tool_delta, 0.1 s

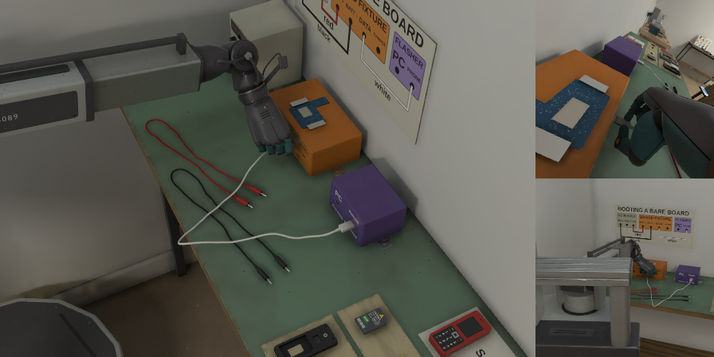R 22 1113 1069, 18 97 14, 38 6 -92, 0, tips 17 36 104, 19 58 103, 7 33 70, -8 29 64, -18 31 57. Camera 1994, -1 75 66, 100 1 0

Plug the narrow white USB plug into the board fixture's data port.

R496501500500500500500t501507496i501492495m500500499r500500499l501500500
